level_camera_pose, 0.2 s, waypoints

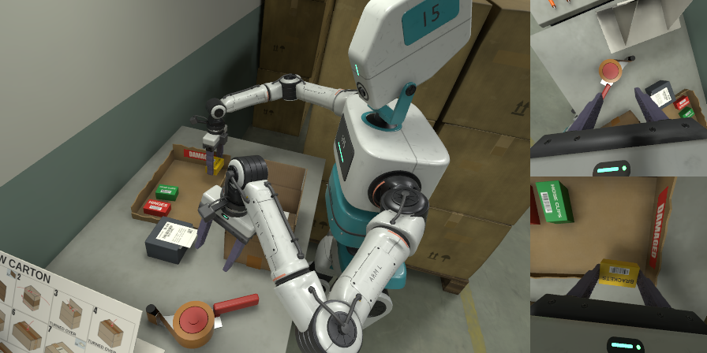R -121 830 1083, 0 100 0, 30 0 95, 79. L -54 633 489, -24 97 1, -82 -21 53, 75. Base. Camera 911, 6 62 78, 99 -10 0
R470708521500600500530500595079 L486658372476597501418479553075 B500500500

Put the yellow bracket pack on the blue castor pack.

R473692516500600500529500596076
